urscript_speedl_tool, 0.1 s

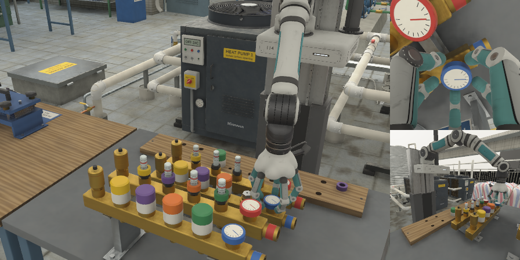R 198 609 802, 0 100 0, -38 0 -93, 53, tips 0 -35 147, 34 -11 147, 21 29 147, -20 28 147, -32 -11 146. Base. Camera 712, 0 45 89, 100 0 0

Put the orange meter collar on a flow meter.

speedl(in_tool([0.007, -0.071, -0.145, -0.02, 0.03, -0.28]), a=5)
rq_move(165)
set_thumb([0.000, 0.000, 0.000])
set_index([0.000, 0.000, 0.000])
set_middle([0.000, 0.000, 0.000])
set_ring([0.000, 0.000, 0.000])
set_little([0.000, 0.000, 0.000])
set_base([0.000, 0.000, 0.00])
